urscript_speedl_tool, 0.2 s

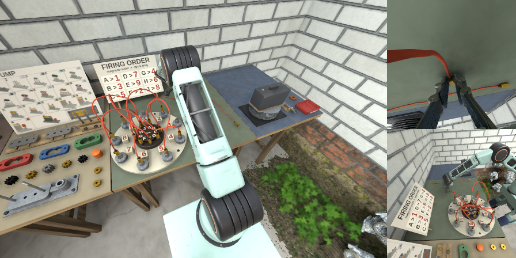R -1 563 738, 52 80 30, -50 0 87, 16. Base. Camera 587, 0 76 65, 100 0 0

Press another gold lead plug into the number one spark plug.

speedl(in_tool([-0.011, 0.008, -0.128, 0.03, 0.32, -0.02]), a=5)
rq_move(255)
set_base([0.000, 0.000, 0.00])
